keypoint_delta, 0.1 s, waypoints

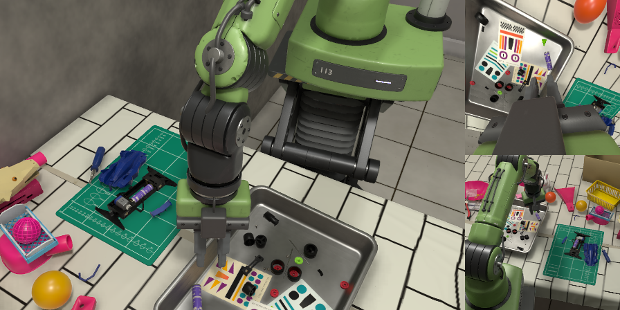R -25 542 362, -4 99 -16, -100 -5 -4, 20. Camera 630, 1 69 73, 100 -1 0

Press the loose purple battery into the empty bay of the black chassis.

R483547484498501497499499492
